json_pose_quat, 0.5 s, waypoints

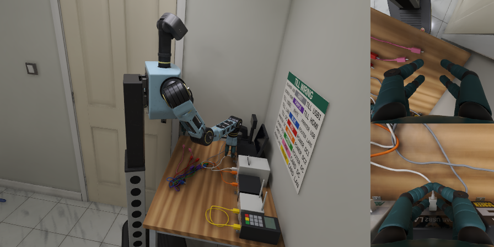R 468 -12 47, -2 0 -100, 37 93 -1, 0, tips 19 -3 130, 19 6 131, -19 14 131, -19 -12 131. L 243 235 98, 0 0 -100, 0 100 0, 31, tips 18 23 131, 19 -24 131, -19 -23 131, -19 23 131. Base. Camera -114 -1136 798, 22 88 -41, 97 -22 6
{"right": {"position": [0.468, -0.012, 0.047], "rotation": [0.008, -0.187, -0.982, 0.002], "gripper": 0.000, "thumb": [0.019, -0.003, 0.130], "index": [0.019, 0.006, 0.131], "middle": [-0.019, 0.014, 0.131], "ring": [-0.019, -0.012, 0.131]}, "left": {"position": [0.243, 0.235, 0.098], "rotation": [0.002, -0.001, 1.000, -0.001], "gripper": 0.031, "thumb": [0.018, 0.023, 0.131], "index": [0.019, -0.024, 0.131], "middle": [-0.019, -0.023, 0.131], "ring": [-0.019, 0.023, 0.131]}, "base": [0.000, 0.000, 0.000]}

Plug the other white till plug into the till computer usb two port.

{"right": {"position": [0.477, -0.017, 0.048], "rotation": [0.007, -0.187, -0.982, 0.002], "thumb": [0.019, 0.025, 0.110], "index": [0.019, -0.034, 0.097], "middle": [-0.019, -0.027, 0.101], "ring": [-0.019, 0.028, 0.100]}, "left": {"position": [0.244, 0.235, 0.098], "rotation": [0.001, 0.000, 1.000, 0.000], "gripper": 0.030, "middle": [-0.019, -0.023, 0.132], "ring": [-0.019, 0.024, 0.131]}}
